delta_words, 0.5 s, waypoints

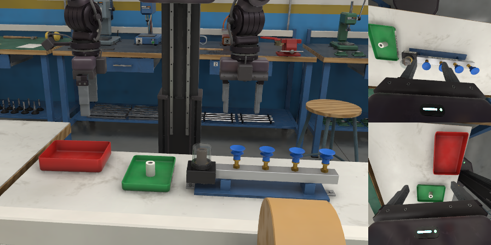R -230 274 914, 0 100 0, -7 0 100, 110. L 143 278 906, 1 100 0, 100 -1 -5, 64. Base. Camera 475, 0 33 94, 100 -1 0

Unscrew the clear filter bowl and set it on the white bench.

R left 1 L left 65 down 10 near 29 cw 63 B500500500
